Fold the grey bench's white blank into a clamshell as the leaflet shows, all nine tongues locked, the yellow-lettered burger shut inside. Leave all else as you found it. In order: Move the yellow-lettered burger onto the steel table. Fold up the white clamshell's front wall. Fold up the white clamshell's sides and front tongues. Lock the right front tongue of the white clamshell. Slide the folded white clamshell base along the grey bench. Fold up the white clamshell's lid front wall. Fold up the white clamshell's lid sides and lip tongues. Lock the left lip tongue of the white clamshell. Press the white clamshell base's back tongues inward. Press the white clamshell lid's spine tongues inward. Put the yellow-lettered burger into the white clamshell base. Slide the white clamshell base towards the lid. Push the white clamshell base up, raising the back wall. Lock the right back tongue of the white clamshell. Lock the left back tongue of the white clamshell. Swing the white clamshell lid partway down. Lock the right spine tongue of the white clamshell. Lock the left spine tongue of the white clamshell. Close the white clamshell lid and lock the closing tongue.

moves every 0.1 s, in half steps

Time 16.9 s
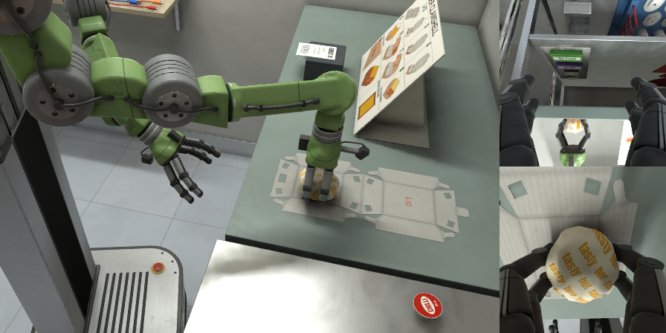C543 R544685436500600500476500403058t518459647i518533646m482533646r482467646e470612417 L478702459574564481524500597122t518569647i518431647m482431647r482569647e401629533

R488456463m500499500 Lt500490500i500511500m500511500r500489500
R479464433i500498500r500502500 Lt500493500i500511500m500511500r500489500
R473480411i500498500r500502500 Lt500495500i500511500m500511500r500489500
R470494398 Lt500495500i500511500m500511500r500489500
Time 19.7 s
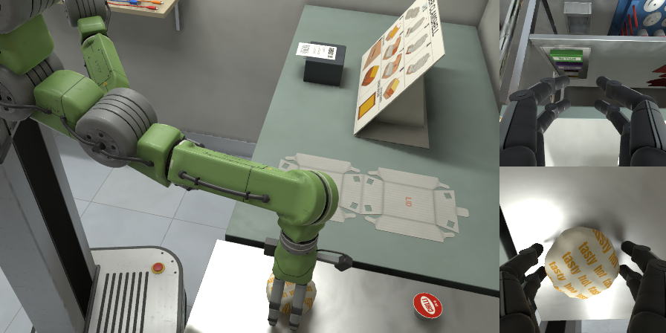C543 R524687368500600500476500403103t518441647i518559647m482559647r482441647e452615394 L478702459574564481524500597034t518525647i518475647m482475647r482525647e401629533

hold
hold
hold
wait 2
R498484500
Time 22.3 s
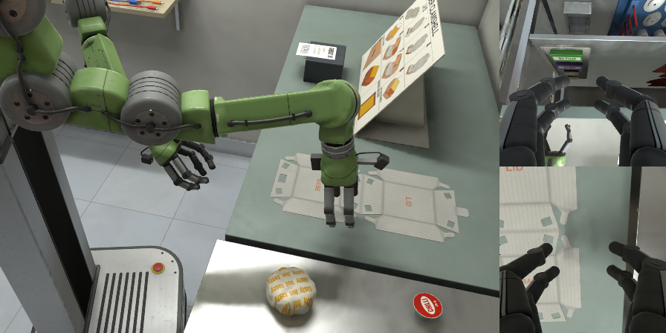C543 R554678413522597494477500403073t518453647i518542646m482543647r482458646e463616409 L478702459574564481524500597034t518525647i518475647m482475647r482525647e401630534

R555518586498500482500i500502500
R552518584498498482500m500501500r500499500
R548516579498498484500
R540512564497500488500
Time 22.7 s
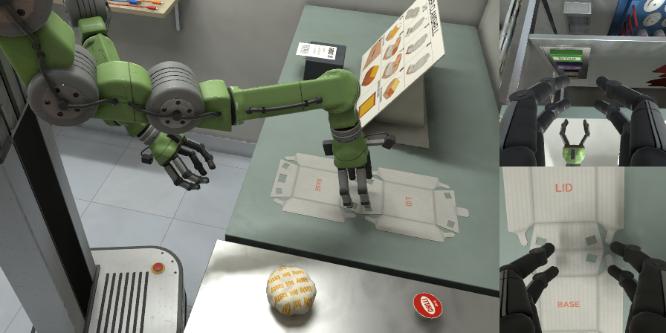C543 R567682433533594492477500403072t518456647i518544646m482544646r482456646e471616417 L478702459574564481524500597034t518525647i518475647m482475647r482525647e401630534

R527508545499500490500
R514512524
R503514506
R498516498
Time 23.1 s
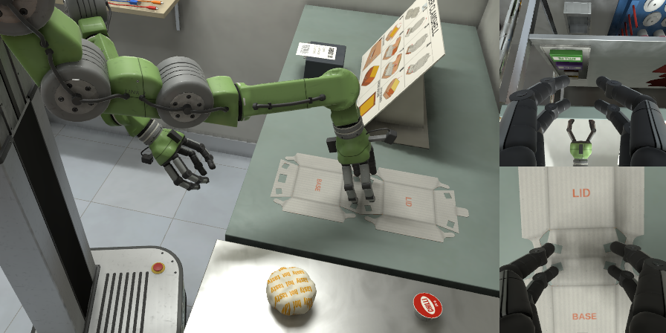C543 R570685437536593491477500403072t518456647i518544646m482544646r482456646e474616420 L478702459574564481524500597034t518525647i518475647m482475647r482525647e401630534

R498514498
R498512498
R498506500
hold
hold
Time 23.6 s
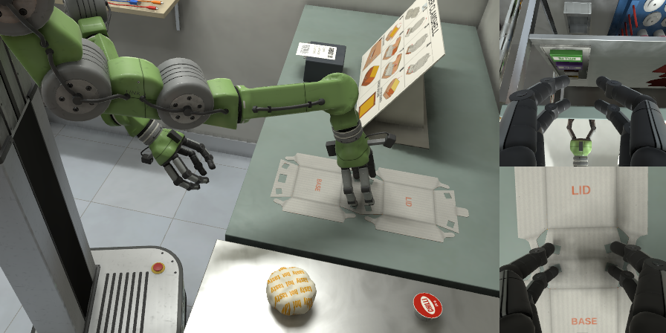C543 R570687437537593491477500403072t518456647i518544646m482544646r482456646e474616420 L478702459574564481524500597034t518525647i518475647m482475647r482525647e401630534

R482504502
R463504506
R444504512
R432506515
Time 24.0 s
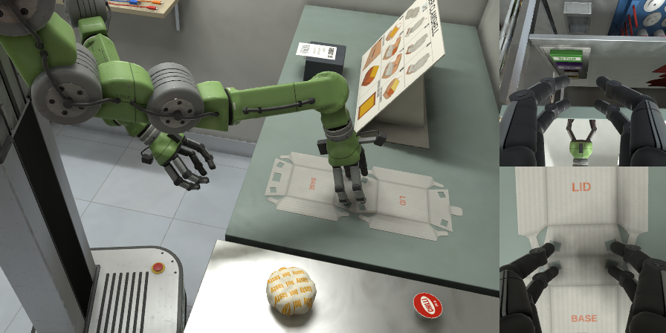C543 R564687439537593491477500403072t518456647i518544646m482544646r482456646e468619420 L478702459574564481524500597034t518525647i518475647m482475647r482525647e401630534

R428506519
R428506519m500500501
R430506519r500499501
R430506517
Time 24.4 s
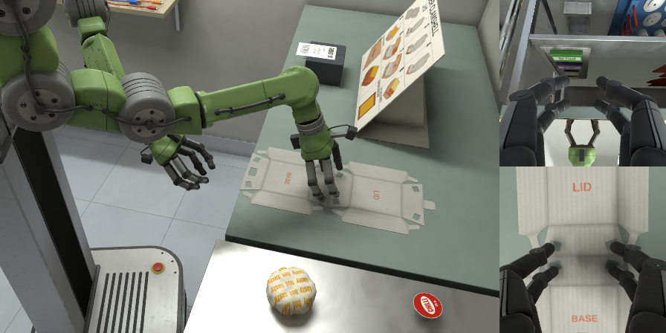C543 R550687443537592491477500403072t518456647i518544646m482545647r482456646e456624419 L477702459574564481524500597034t518525647i518475647m482475647r482525647e400630534

R432506517e447508490
R436506513e453506489
R451506509e465506490
R467506505r500501500e479504494 Le500502500
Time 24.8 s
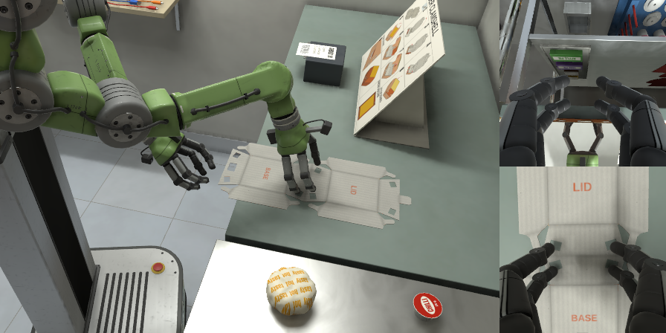C543 R538687446537592491477500403072t518456647i518544646m482545647r482455647e446625417 L478702459574564481524500597034t518525647i518475647m482475647r482525647e401629533

R484506500
hold
Rm500499500 L500500500
hold
R496504500t500503500i500497500m500497500r500503500 L502500500500500498500
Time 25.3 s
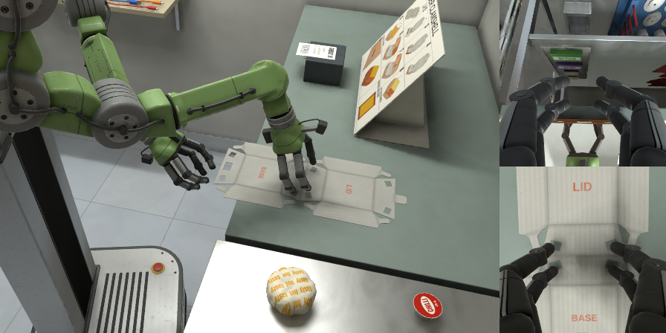C543 R536687446537593491477500403072t518456647i518544646m482545647r482455647e445625416 L478702459574564481524500597034t518525647i518475647m482475647r482525647e401629533

R490492501501502506500t500508500i500491500m500492500r500508500 L516504498497500490500
R482480502503502514500t500512500i500488500m500488500r500512500 L532506497496498479500
R463478506508500537500t500512500i500488500m500488500r500512500 L537506496495500475500
R438488512514500562500t500501500i500498500m500498500r500502500 L530506497496500479500
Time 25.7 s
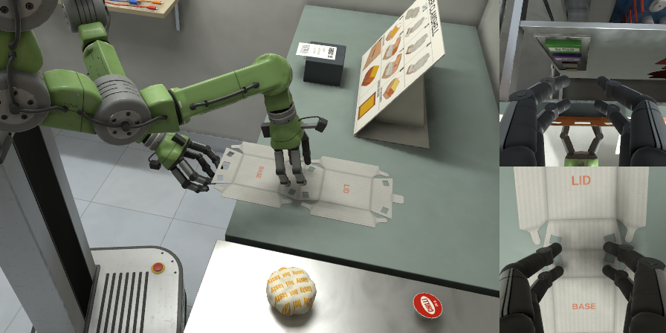C543 R532685447524597494477500403050t518467647i518533647m482534647r482465647e447622417 L483703459581555480524500597034t518525647i518475647m482475647r482525647e400632531

R426496516517500572500t500508498i500488498m500488498r500512498 L516504498497500488500
R428498517517500572500t500503500i500498500m500497500r500503500 L506500499
R440496514516500560500t500505499i500494499m500494499r500506499
R457498510512500543500t500512498i500484496m500483496r500517496
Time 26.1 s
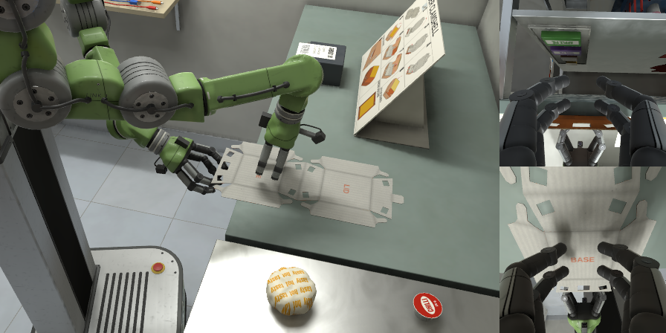C543 R516684451477597506477500403039t518472646i518527646m482528646r482472646e459615419 L486704459584550479524500597034t518525647i518475647m482475647r482525647e400634529

R476506503505500525500t500500501i500501500m500500501r500501500
R490514499t500497501m500504501r500496501
R498516500
R498512500i500504501
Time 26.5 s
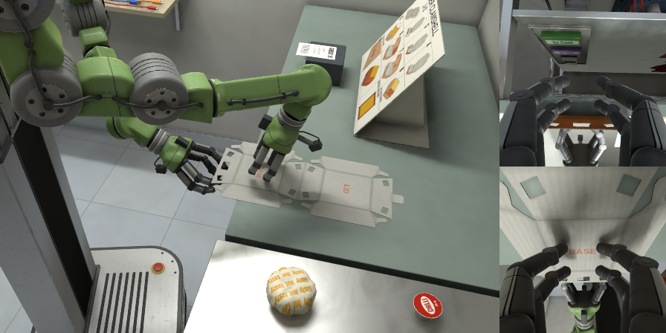C543 R513687452466594508477500403038t518473647i518527646m482527646r482473646e463614420 L486703459584550479524500597034t518525647i518475647m482475647r482525647e400634529

R500506500
R498504498
Ri500501501
Rt500498500
hold
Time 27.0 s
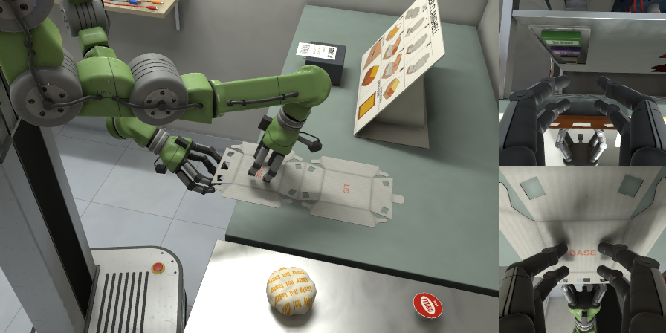C543 R513687452467594508477500403039t518472646i518527646m482528646r482472646e463614420 L486703459584550479524500597034t518525647i518475647m482475647r482525647e400634529

hold
Rt500498501i500501502
Ri500502502 L500500500
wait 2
L500498498
Rt501500500
Rm500514501r500485501
Rm500515501
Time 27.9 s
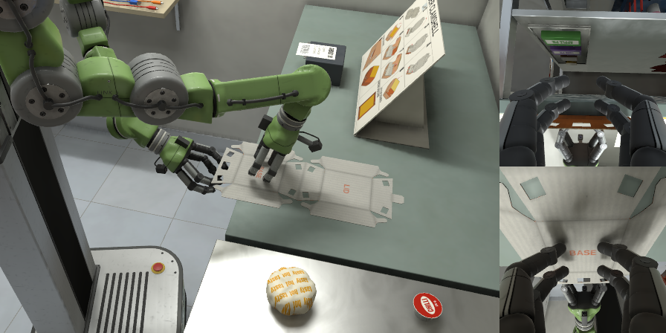C543 R513687452467594508477500403040t519471647i518527647m482530647r482469647e463614420 L486703459584550479524500597034t518525647i518475647m482475647r482525647e400634529

Rm500515501r500485501
Rm500515500r500485500
Rm500515499r500485499
Rm500515498r500485498
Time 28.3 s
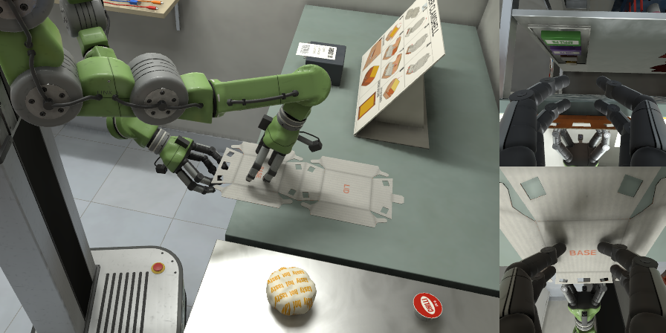C543 R513687452467594508477500403040t519471647i518527647m482550648r482449648e463614420 L486703459584550479524500597034t518525647i518475647m482475647r482525647e400634529

Rm500515497r500485497
Rm500515497r500485497
Rm500515496r500485496
Ri501502501m500513496r500487496
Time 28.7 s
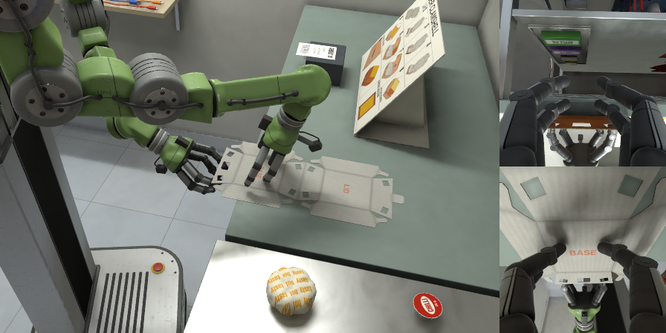C543 R513687452467594508477500403040t519471647i518527647m482568644r482431644e463614420 L486703459584550479524500597034t518525647i518475647m482475647r482525647e400634529

hold
hold
hold
R498510498 L513490495
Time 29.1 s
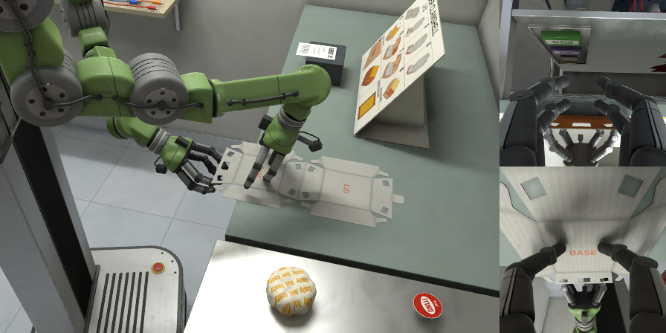C543 R513687452467594508477500403041t519471647i518527647m482576641r482423641e463614420 L486703459584550479524500597034t518525647i518475647m482475647r482525647e400634529

R498512498 L523482494
Rm500505499r500495499 L513476495
R496514496 L496474500
Rm500505499r500495499 L494460501502500504500
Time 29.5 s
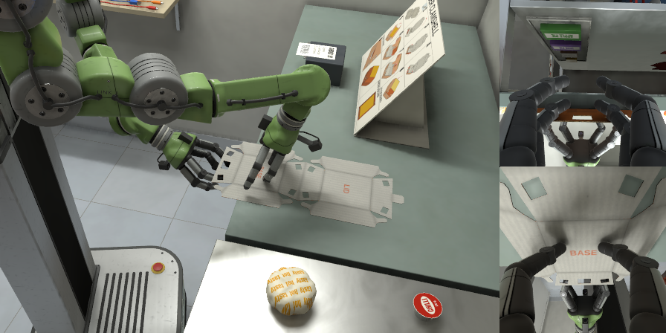C543 R513687452467594508477500403041t519471647i518528647m482579641r482420641e463614420 L488700458584550479524500597034t518525647i518475647m482475647r482525647e399633529

Rm500505498r500495498 L500444500503500508500
Rm500505498r500495498 L510444497504500517500
Rm500505498r500495498 L523452494505500525500e486488476
Rm500504499r500496498e500508498 L535460490507500531500e497498453
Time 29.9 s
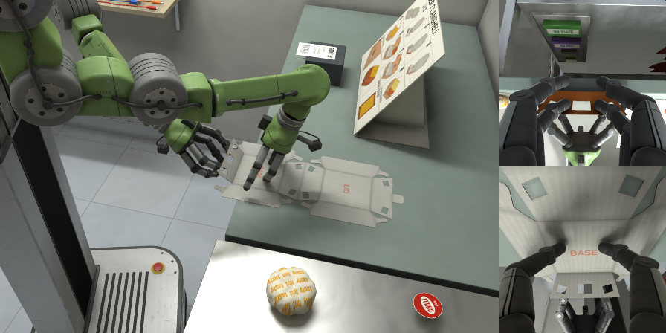C543 R513687452468594508477500403041t519471647i518528647m482586639r482413639e463614420 L490689458578560481524500597034t518525647i518475647m482475647r482525647e396628528

Re500510498 L542468486508500535500e514506439
L544480486510500537500
L541492488510500539500
L537500490508500539500
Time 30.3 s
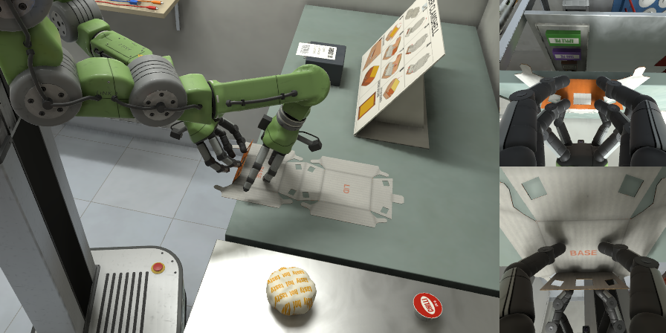C543 R513687452468594508477500403042t519471647i518528647m482589638r482411637e463615420 L497684456563577485524500597034t518525647i518475647m482475647r482525647e402629514

L531504491508500537500
L523506492507500531500
L517506496506500523500
L508504499503500512500
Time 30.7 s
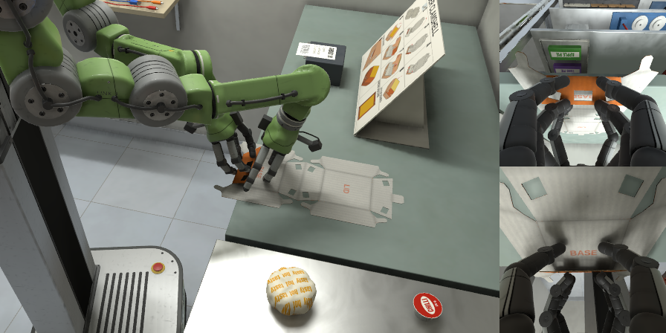C543 R513687452468594508476500403042t519471647i518528647m482589638r482411637e463615420 L502686454543590489524500597034t518525647i518475647m482475647r482525647e413629505

L500502500500500502500
L482500502497500490500
L465498506496500477500
L451504511493500469500
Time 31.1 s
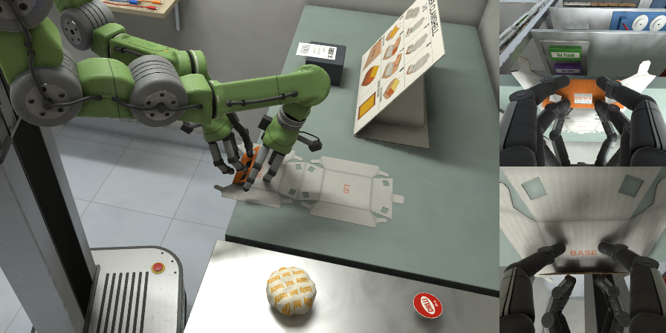C543 R513687452467594508476500403042t519471647i518528647m482589638r482411637e463615420 L500686455544589489524500597034t518525647i518475647m482475647r482525647e408629508

Re502498500 L444516514492500465500
L444530514492500463500
L451538511492500463500
L469526505493502475500
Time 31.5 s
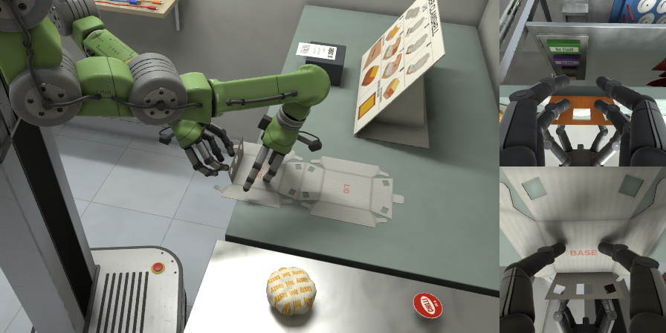C543 R513687452468594508476500403042t519471647i518528647m482589638r482411637e463614420 L488690458567573484523499597034t518525647i518475647m482475647r482525647e397629524

L488510501
hold
hold
hold
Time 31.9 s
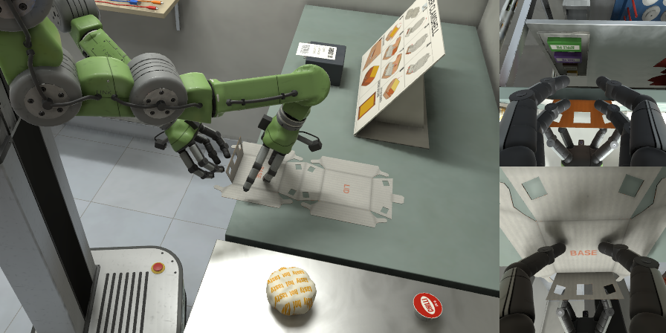C543 R513687452468594508476500403042t519471647i518528647m482589638r482411637e463614420 L487692458570569482524500597034t518525647i518475647m482475647r482525647e396629527

hold
L502500498
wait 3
Rm500505497r500497499
hold
Rm500505497r500497499
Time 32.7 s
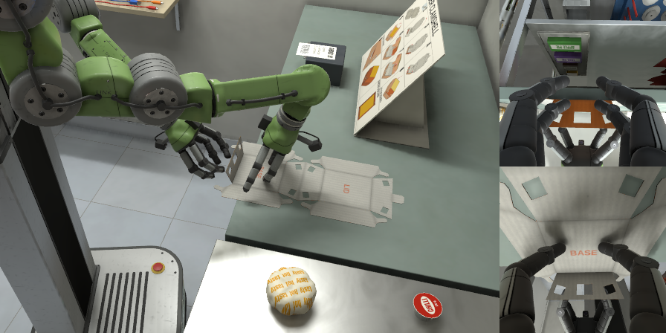C543 R513687452468594508476500403042t519471647i518528647m482593635r482408636e463614420 L487691458570569482524500597034t518525647i518475647m482475647r482525647e396629526

Rm500504498r500497498
Rr500496498
Rm500503498
Rm500503498r500497498
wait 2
Rr500498499 L500522500499498492500t500506500i500495500m500495500r500505500
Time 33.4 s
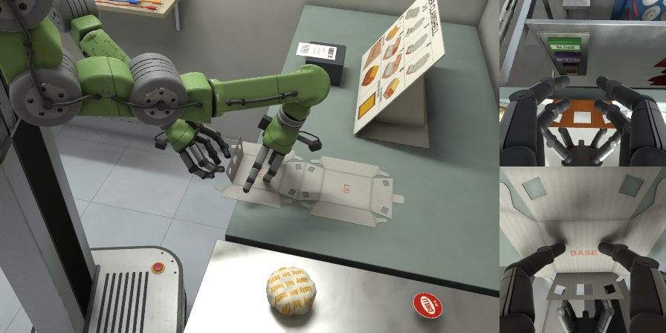C543 R513687452468594508476500403042t519470647i518528647m482599632r482403633e463614420 L487691458570569482524500597034t518525647i518475647m482475647r482525647e396629526

L498544500496498481500t500511500i500489500m500489500r500511500
L500554500494500477500t500515500i500484500m500484500r500516500
L506546497494500477500t500517500i500482500m500482500r500518500
L515534495496500481500t500518500i500482500m500482500r500518500
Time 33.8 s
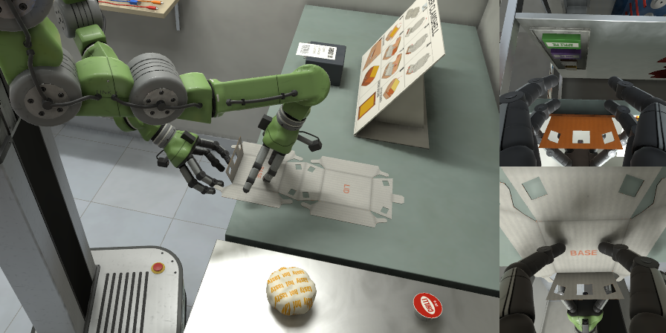C543 R513687452468594508476500403042t519470647i518528647m482599632r482401632e463614420 L488701458579558481523500597065t518541647i518460647m482460647r482540647e398633528

L519522494497502486500t500518500i500482500m500482500r500518500
L519514494497502490500t500516500i500482500m500482500r500518500
L515508495499500492500t500517500i500482500m500482500r500518500
L513498495t500516499i500483499m500483499r500517499
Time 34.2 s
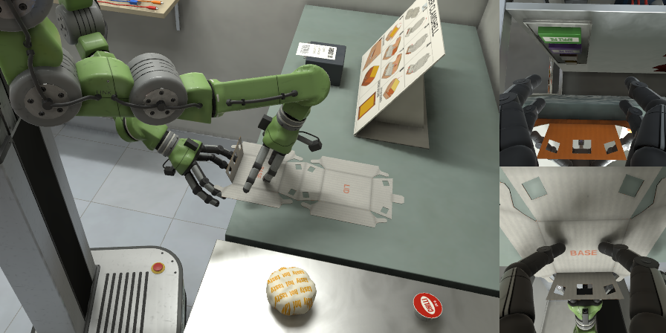C543 R513687452468594508476500403042t519470647i518528647m482599632r482401632e463614420 L491704457584550479524500597110t518563647i518437647m482437647r482563647e399636525

L513488495
L515474495t500504500
L514466497500500502500t500502500
L514460497501500508500
